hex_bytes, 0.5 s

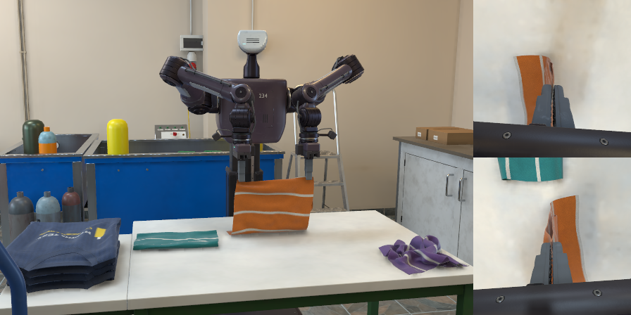R 18 341 1688, 0 100 -3, -15 3 99, 2. L 254 341 1723, 1 100 -4, 15 -4 -99, 2. Base. Camera 1349, 0 16 99, 100 0 0

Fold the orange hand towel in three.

7FF6A59C58C4800800FFF7F89579C575A809800FFF800800800
